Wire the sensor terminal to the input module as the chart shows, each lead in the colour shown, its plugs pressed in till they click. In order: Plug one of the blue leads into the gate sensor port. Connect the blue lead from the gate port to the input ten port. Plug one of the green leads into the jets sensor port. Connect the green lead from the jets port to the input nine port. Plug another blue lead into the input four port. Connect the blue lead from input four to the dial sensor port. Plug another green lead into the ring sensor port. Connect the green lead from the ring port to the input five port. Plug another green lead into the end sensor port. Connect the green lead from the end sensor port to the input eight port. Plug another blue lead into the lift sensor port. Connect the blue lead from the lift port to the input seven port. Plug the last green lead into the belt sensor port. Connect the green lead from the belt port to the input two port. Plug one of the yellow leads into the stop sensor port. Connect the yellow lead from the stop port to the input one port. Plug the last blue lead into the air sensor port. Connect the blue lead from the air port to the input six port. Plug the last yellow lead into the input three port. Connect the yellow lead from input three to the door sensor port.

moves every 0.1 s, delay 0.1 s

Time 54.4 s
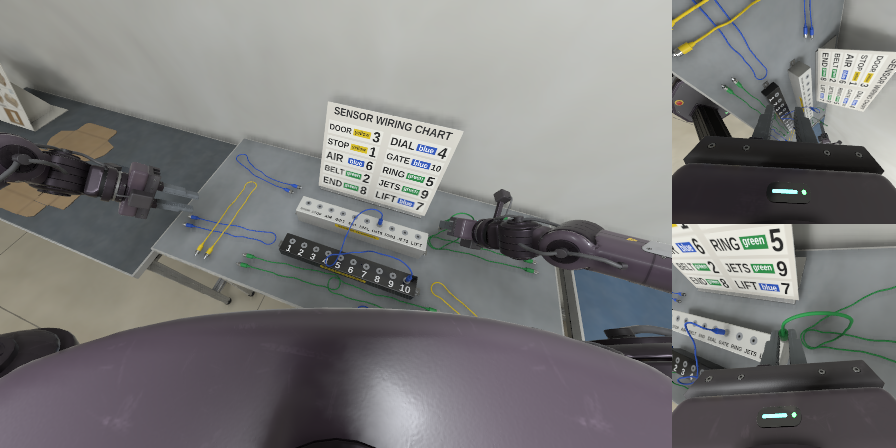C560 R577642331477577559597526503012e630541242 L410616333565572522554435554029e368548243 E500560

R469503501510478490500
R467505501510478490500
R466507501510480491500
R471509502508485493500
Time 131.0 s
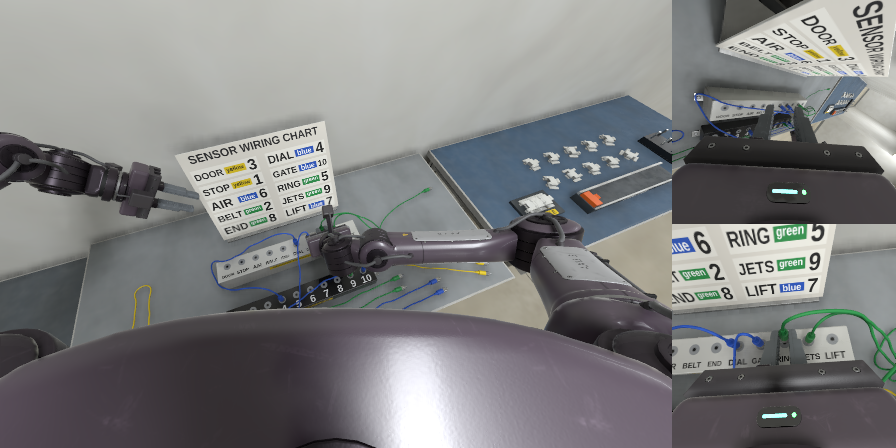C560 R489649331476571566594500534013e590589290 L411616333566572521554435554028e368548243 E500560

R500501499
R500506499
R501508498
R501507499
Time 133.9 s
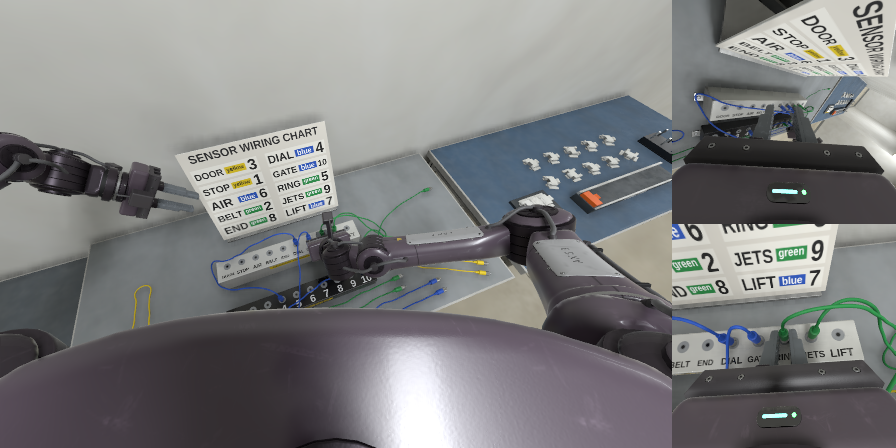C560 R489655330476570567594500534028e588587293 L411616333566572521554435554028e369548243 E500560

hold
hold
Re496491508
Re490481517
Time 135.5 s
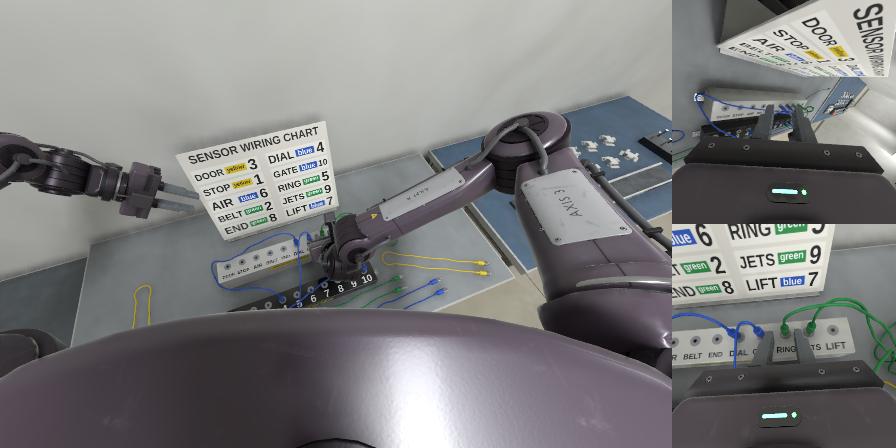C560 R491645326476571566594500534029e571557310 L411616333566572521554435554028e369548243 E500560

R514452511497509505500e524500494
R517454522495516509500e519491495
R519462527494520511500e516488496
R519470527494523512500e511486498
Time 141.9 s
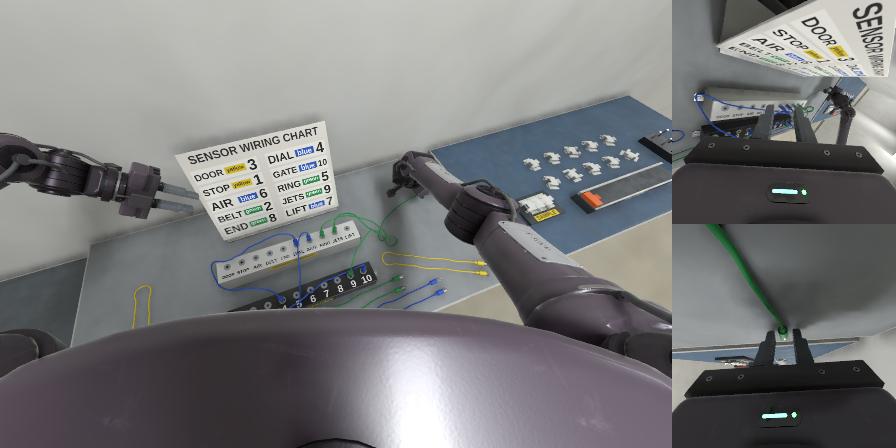C560 R590674389566570527462500593025e564585302 L411616333566572521554435554028e369548242 E500560

R500500498
hold
hold
R500500498500499501476
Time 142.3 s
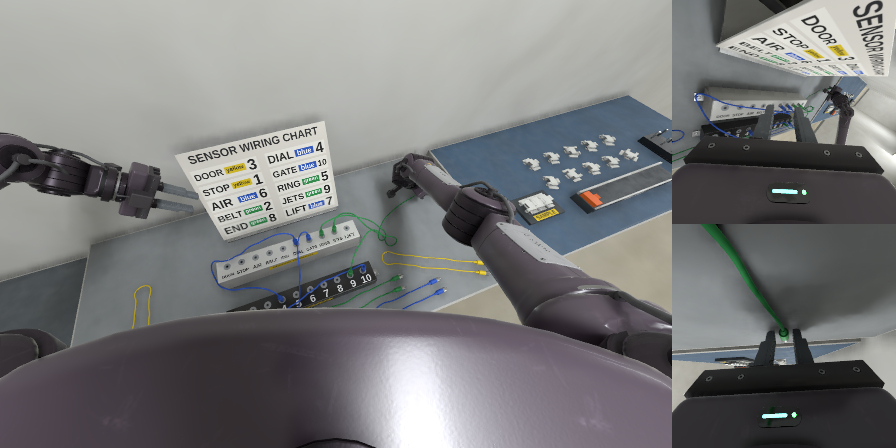C560 R590674389566570527462500593024e563585302 L411616333566572521554435554028e369548243 E500560

hold
hold
R500500497500500500500
hold
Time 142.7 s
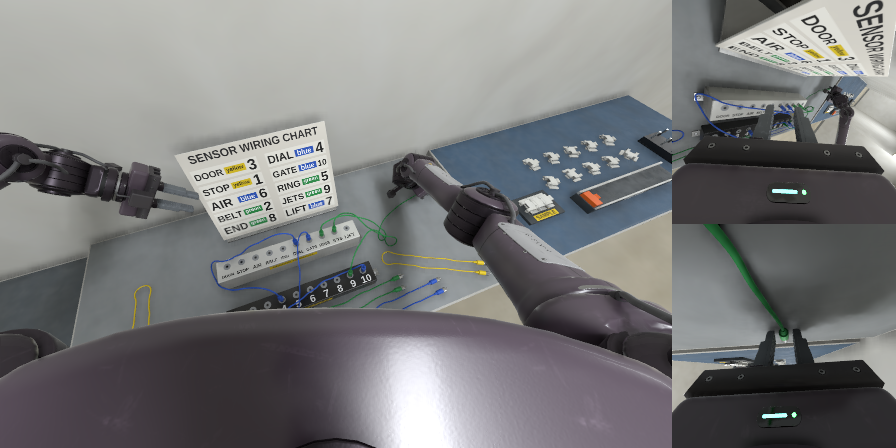C560 R590674389566570527462500592022e564585302 L411616333566572521554435554028e368548243 E500560

hold
hold
hold
R500484497
R500467496498499501500
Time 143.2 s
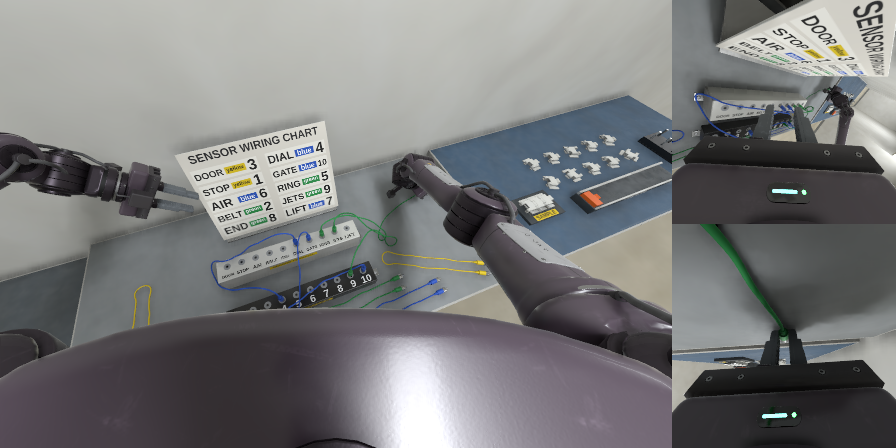C560 R590674389566570527462500592013e564585302 L411616333566572521554435554028e368548242 E500560

R501454494494493501500
R500451491489487500500
R500457491486483499500
R498466491485480499500
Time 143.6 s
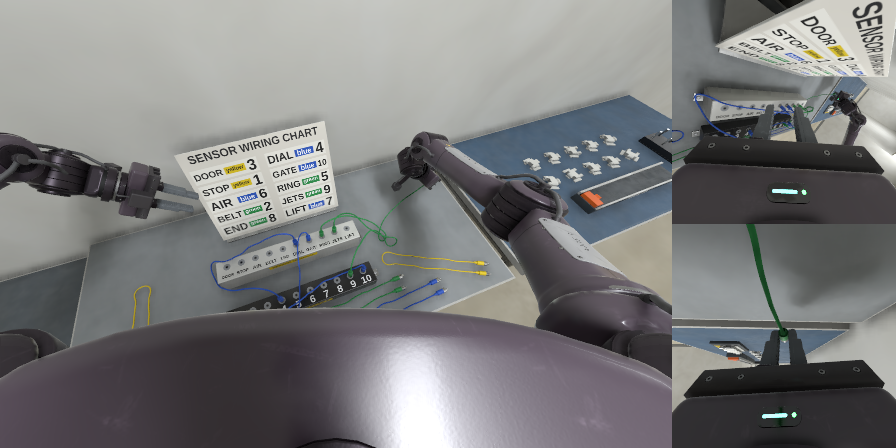C560 R589657387562573528452508587013e581579300 L411616333566572521554435554028e368548242 E500560

R497474491485478499500
R497478492485478499500e513484500
R498481491485478498500
R498482491486477498500
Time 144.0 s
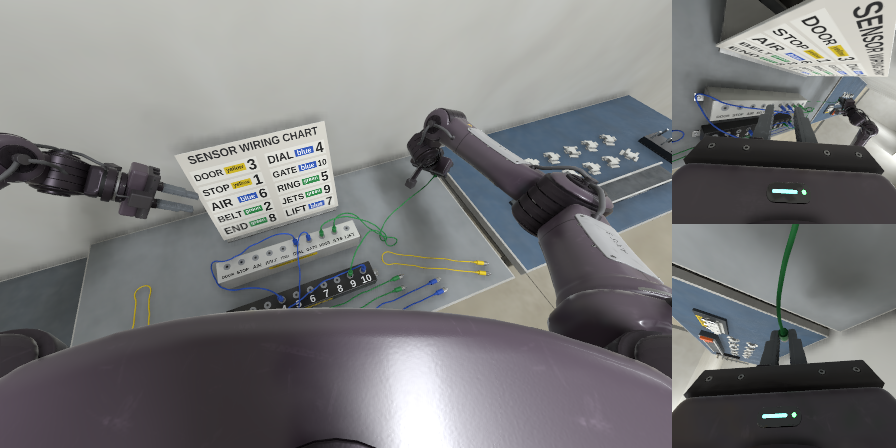C560 R587644383553579530425528559013e591572299 L411616333566572521554435554028e368548242 E500560

R497484491487477499500
R496485491488476499500
R496487491488476499500
R496488491489476498500
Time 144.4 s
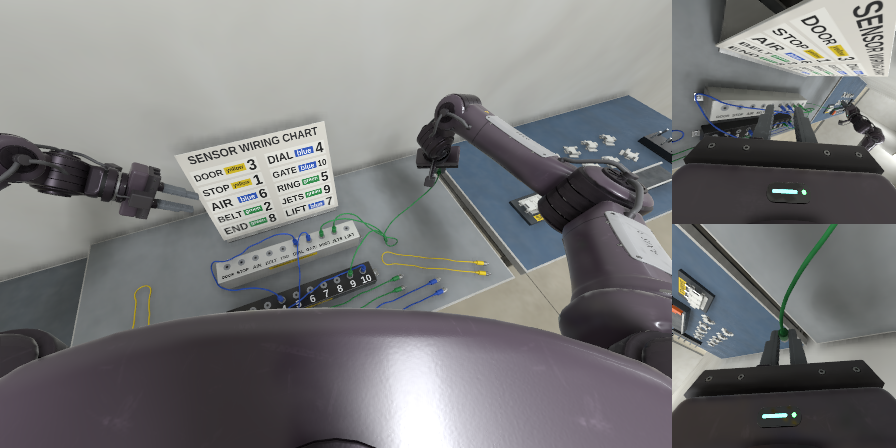C560 R585638380545584532411537527013e596568297 L411616333566572521554435554028e368548242 E500560

R495489491490476498500
R495489491490476499500e510485497
R495489492491475499500e511479497
R495490491492475498500e511478496
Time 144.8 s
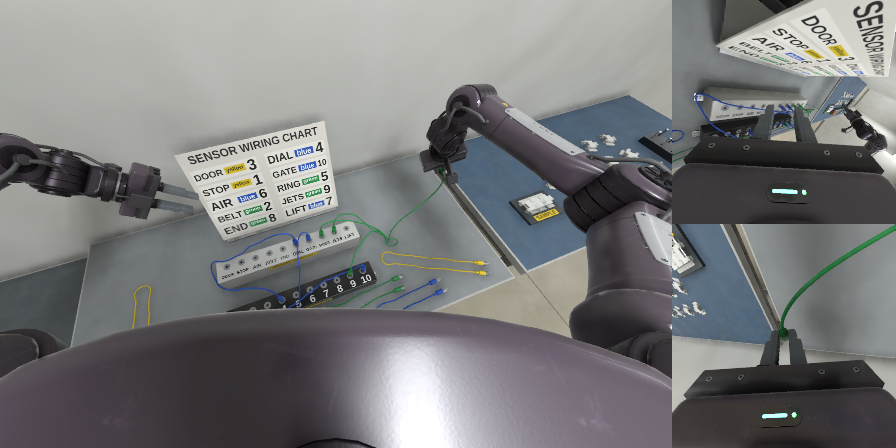C560 R582632376533588533411541481013e604561294 L411616333566572521554435554028e368548242 E500560

R495491490492475498500e509480496
R495491491493475498500e508485495
R494492491494475498500e508490494
R493493490494474498500
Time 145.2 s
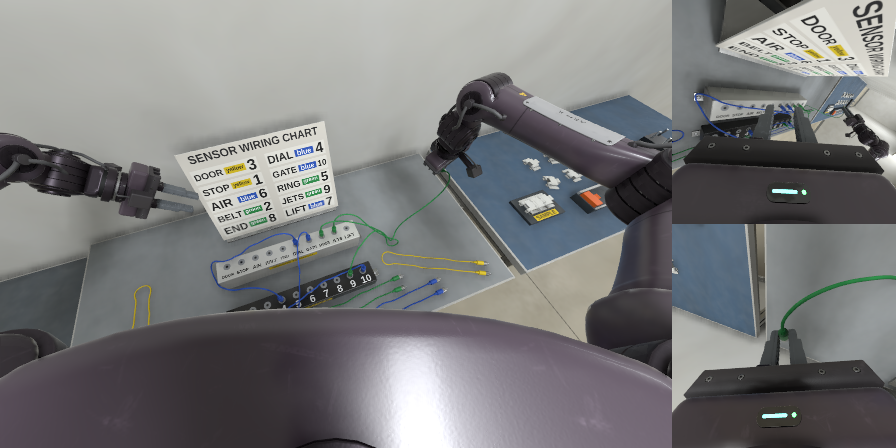C560 R580629373523591534427539444013e608554291 L411616333566572521554435554028e368548242 E500560

R494493490495474498500
R493492491496474498500
R493493490496474498500
R493493489497474498500
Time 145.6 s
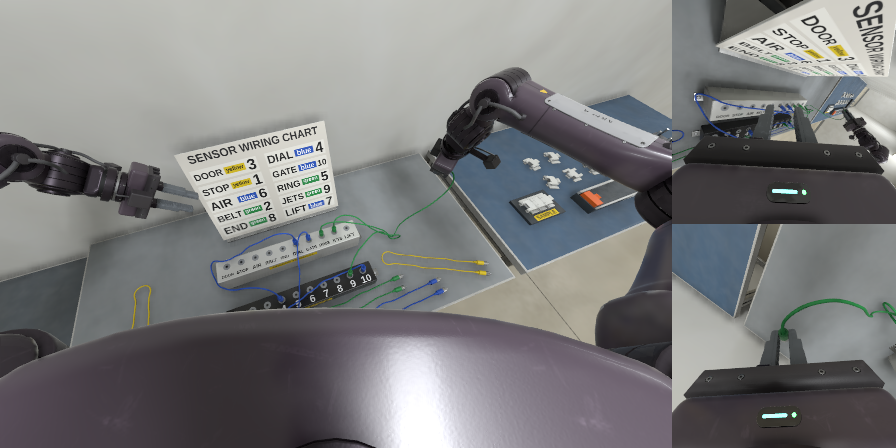C560 R577626370514593534452537420013e611552287 L411616333566572521554435554028e368548242 E500560

R492494489498474498500
R492494490499473498500
R492494490499473498500
R492494489500474498500e506496492
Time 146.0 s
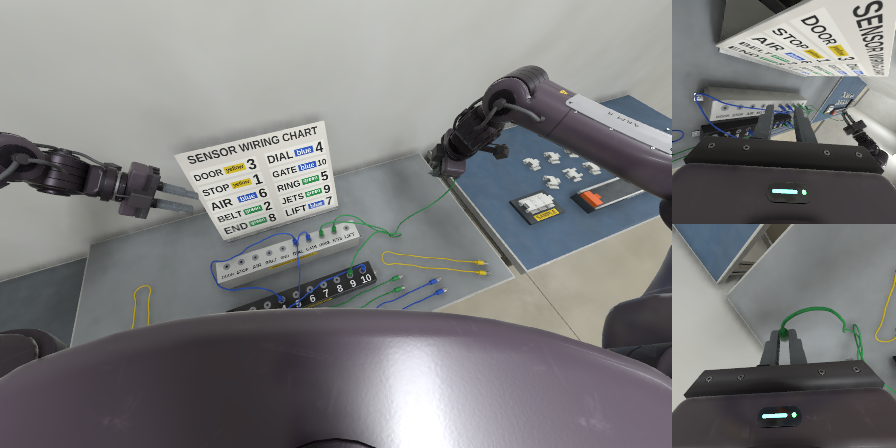C560 R573623365503594535490535407013e615551283 L411616333566572521554435554028e368548242 E500560

R492495489501474498500e507495491
R491495489501474498500
R490495489502473498500
R490495489503473498500
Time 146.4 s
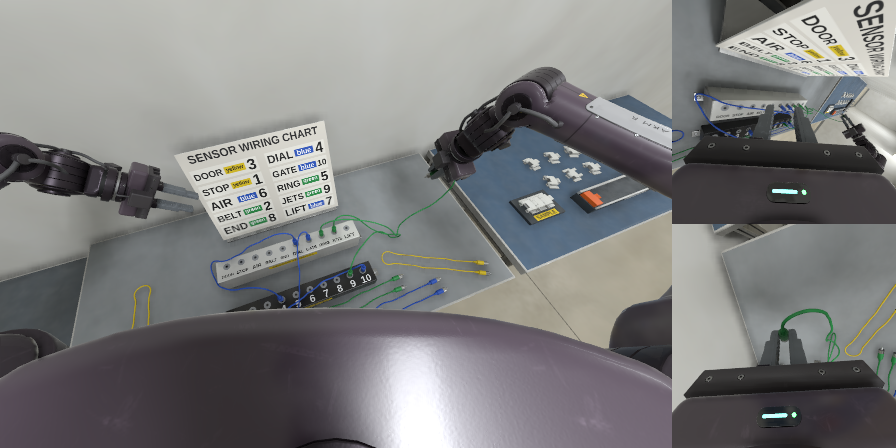C560 R569621361492594534529535411013e618549279 L411616333566572521554435554028e368548243 E500560

R490496488503474498500
R490496488504474498500
R489496488505474499500
R489496487505474499500
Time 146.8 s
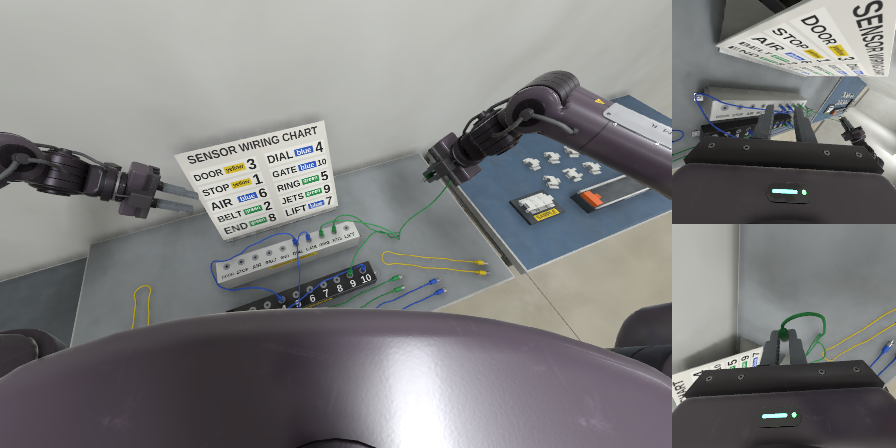C560 R563619356480592533566538436013e622549273 L411616333566572521554435554028e368548243 E500560

R489497487506474498500
R488497487507475498500
R487497487507475499500
R487497487508475499500
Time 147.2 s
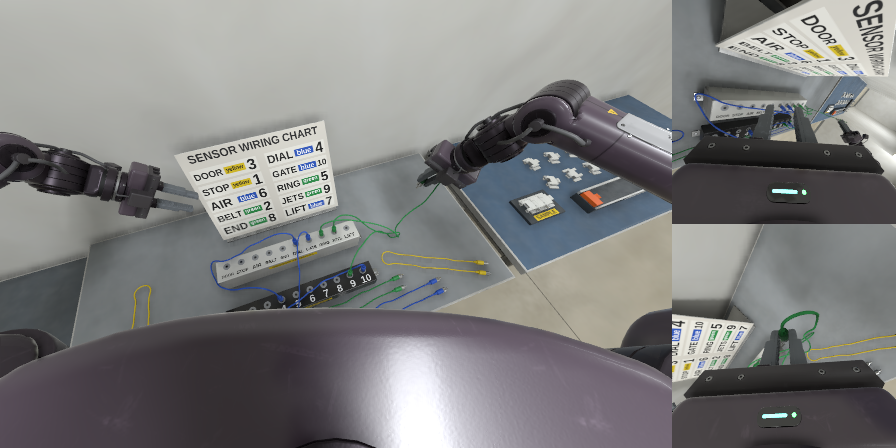C560 R558618351471590532585540465013e623549270 L411616333566572521554435554028e368548243 E500560

R486498486509475499500
R486498485509475499500
R485498485510475499500
R484498485511476499500
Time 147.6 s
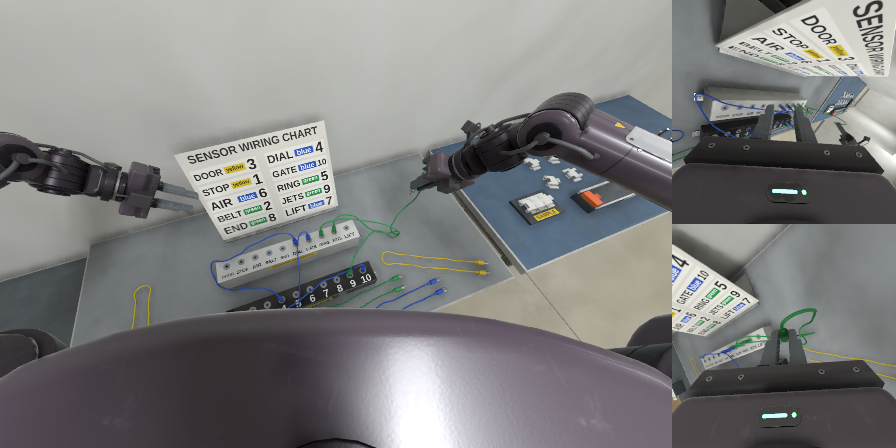C560 R551617345459586530591539511013e626550265 L411616333566572521554435554028e368548243 E500560

R483499484511476499500
R482500483512476499500
R481500482513477500500
R480500481513477500500
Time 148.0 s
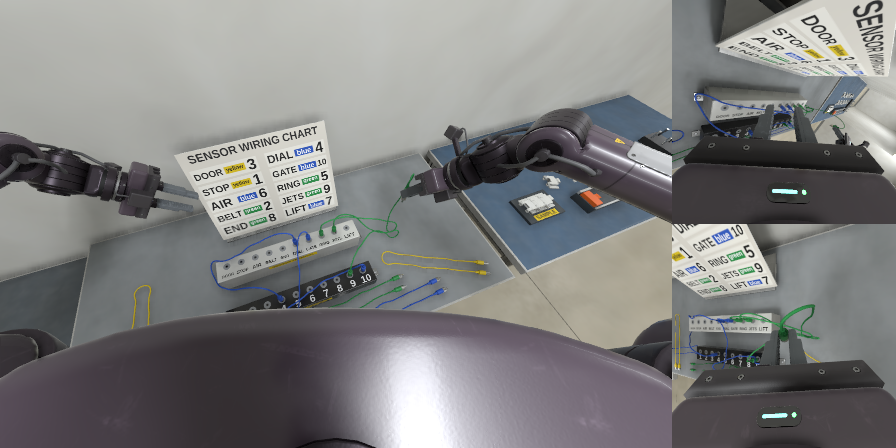C560 R544617339451582529583533545013e626550263 L411616333566572521554435554028e368548243 E500560

R478501480514477500500
R475502478514478500500
R471503476515479500500e499502502
R466504473515479500500e498501506
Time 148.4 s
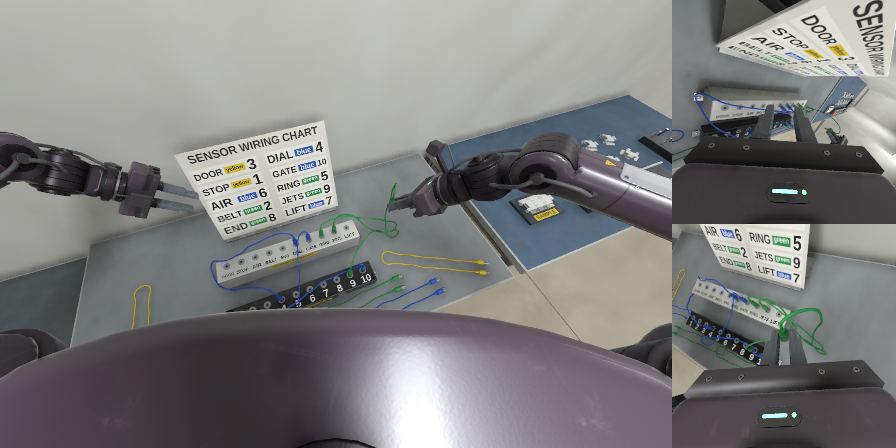C560 R532618329441576526558518579013e627552260 L411616333566572521554435554028e368548243 E500560

R461506469514481500500
R458509466511485500500
R456511466507492501500
R456513466503497501500
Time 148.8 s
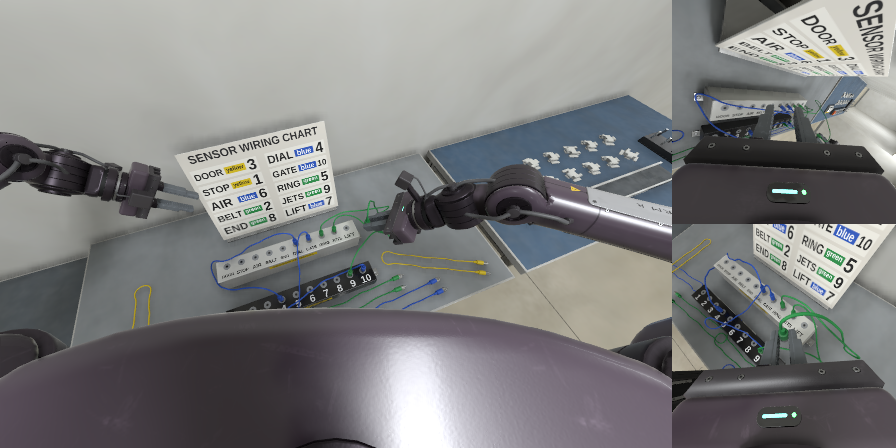C560 R514622316434571524535501593013e624556267 L411616333566572521554435554028e368548243 E500560

R457515466
R457517468
R457520469e468528535
R459523470e464530531
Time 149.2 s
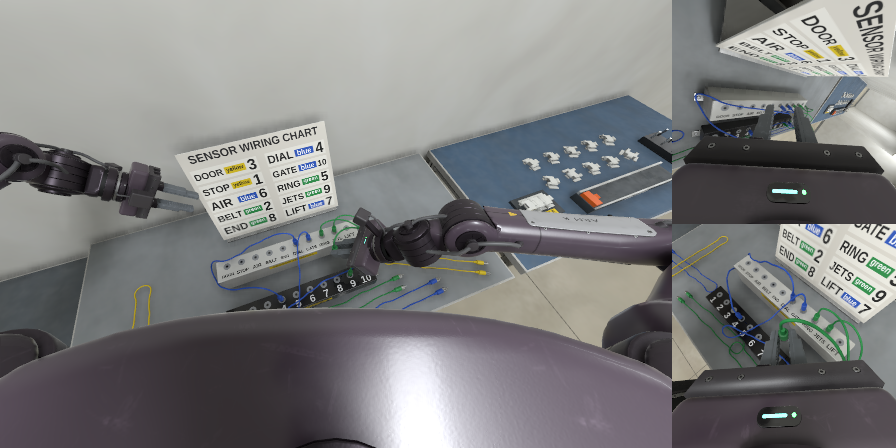C560 R496628303434571524534500594013e617564278 L411616333566572521554435554028e368548243 E500560

R461528471
R464532473
R470535477
R478537483
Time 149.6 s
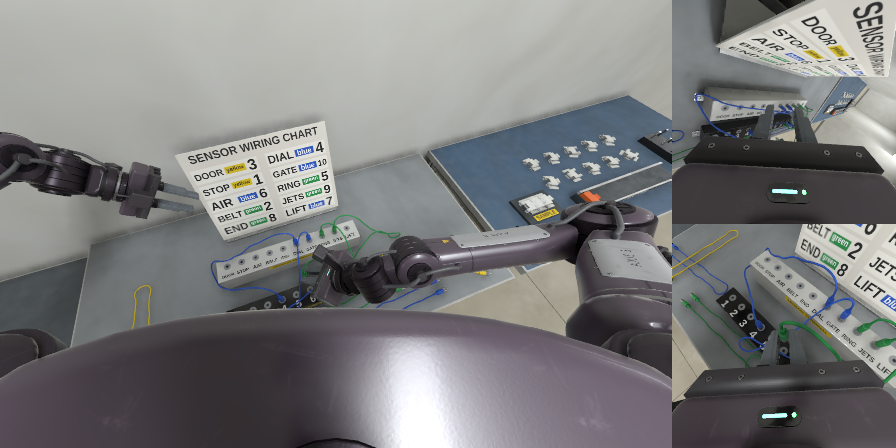C560 R478641291434571524534500594013e601579289 L411616333566572521554435554028e369548243 E500560

R488534490
R496527495
R500515498
hold
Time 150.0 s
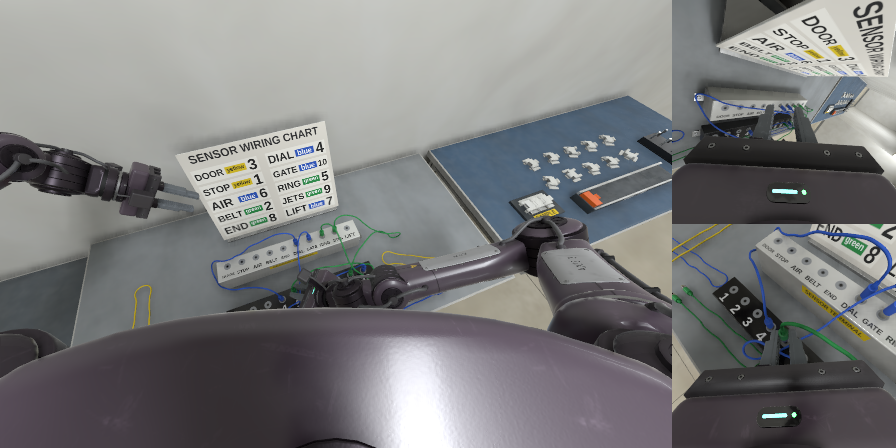C560 R471655286434571524534500594013e593589289 L411616333566572521554435554028e369548243 E500560

hold
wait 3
R501500500
hold
hold
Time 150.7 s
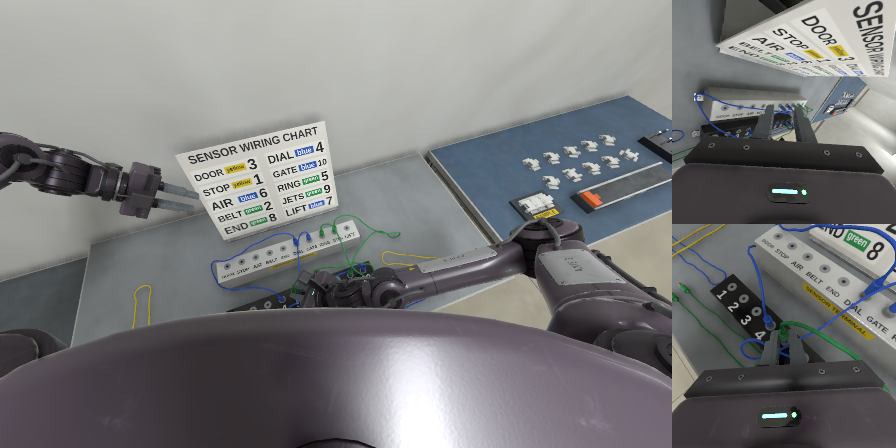C560 R471656287434571524534500594013e592589289 L411616333566572521554435554028e369548243 E500560

hold
R500503500
R500507500
R501508499
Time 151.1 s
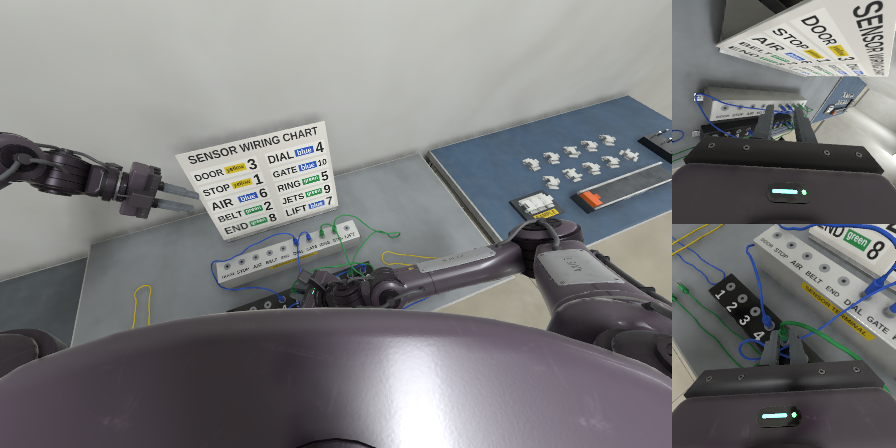C560 R471657287434571524534500594013e592590289 L411616333566572521554435554028e369548243 E500560

R501506499
R501506499
R501507499
R502510499
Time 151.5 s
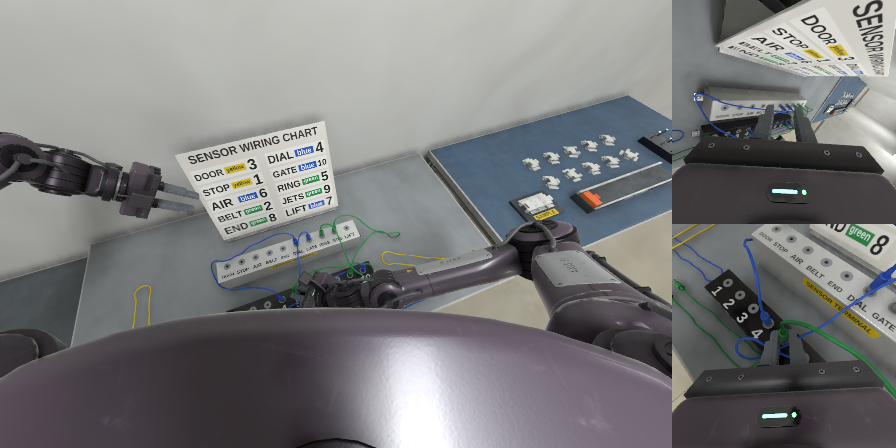C560 R471660287433570524534500594013e591591288 L411616333566572521554435554028e368548243 E500560

R503510499
R503512498
R504513498
R504511498
